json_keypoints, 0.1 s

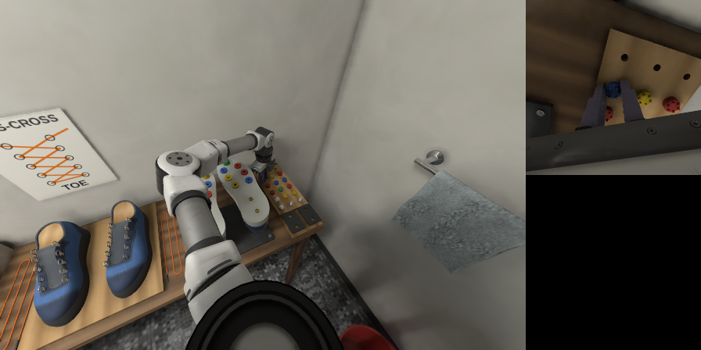R 838 11 13, 0 0 -100, 83 -55 0, 21. Base. Camera 251 2 641, 70 1 -72, 2 -100 0
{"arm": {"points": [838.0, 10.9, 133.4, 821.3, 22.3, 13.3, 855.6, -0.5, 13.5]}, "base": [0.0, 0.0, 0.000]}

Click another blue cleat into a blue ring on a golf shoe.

{"arm": {"points": [837.9, 10.9, 133.5, 830.0, 16.5, 13.5, 846.8, 5.3, 13.5]}, "base": [-0.2, 0.0, 0.000]}
